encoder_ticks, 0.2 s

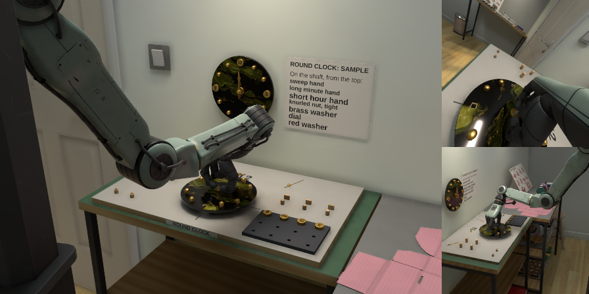R joints 32 25 71 38 -93 -86, 596 -174 895, 1 0 -100, 54 84 1, 8, tips 22 37 129, 25 74 131, 8 54 76, -13 51 67. Torso joints 768. Base. Camera -573 -467 1517, 90 22 -38, 23 -97 -2
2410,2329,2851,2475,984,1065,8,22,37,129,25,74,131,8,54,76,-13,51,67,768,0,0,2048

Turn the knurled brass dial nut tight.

2410,2329,2851,2474,985,1066,0,22,40,128,25,71,130,8,54,76,-13,51,67,768,0,0,2048
